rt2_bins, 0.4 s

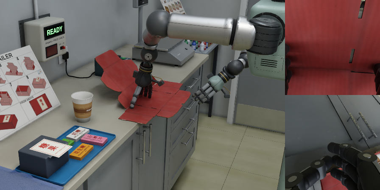R 379 -157 895, 60 49 -63, -37 87 32, 0, tips 0 -8 144, 23 2 146, 0 6 148, -23 2 146. L 602 48 920, 20 -3 -98, -1 100 -3, 126, tips 0 76 145, 23 -73 147, 0 -74 147, -23 -74 147. Base. Camera -88 1514 1598, 39 -84 -37, -90 -43 2

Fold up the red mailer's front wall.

0 141 149 106 127 119 127 255 128 128 128 128 128 128 128 128 128 128 128 128 128 128 128 128 128 128 19 128 128 128 128 127 128 128 128 128 128 128 128 128 128 128
